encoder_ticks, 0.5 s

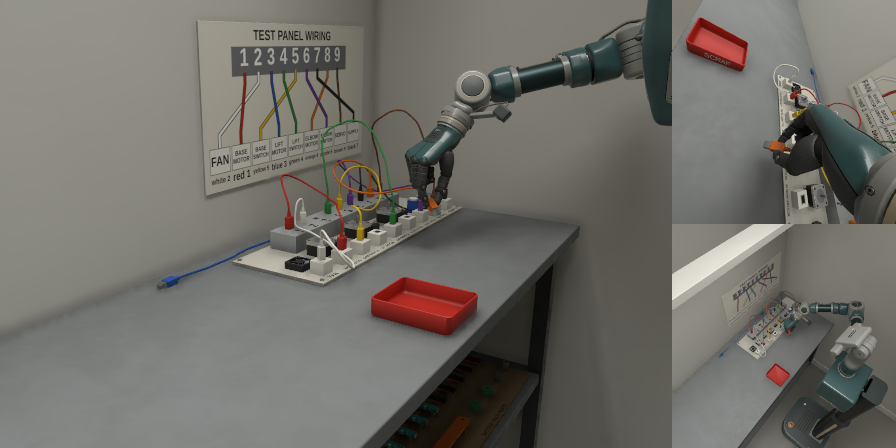R joints 55 69 -73 97 104 -48 -50, 495 -256 103, 0 -1 -100, 44 90 -1, 4, tips 16 33 124, 16 59 125, 7 45 63, -10 42 56, -22 42 51. Torso joints 781. Base. Camera 13 854 399, 51 -81 -28, -85 -53 1
2674,2835,1214,3148,3230,1503,1474,4,16,33,124,16,59,125,7,45,63,-10,42,56,-22,42,51,781,0,0,2048

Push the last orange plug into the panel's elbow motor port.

2603,2932,1278,3198,3323,1578,1043,0,17,44,120,18,46,121,7,45,63,-10,42,56,-22,42,51,781,0,0,2048
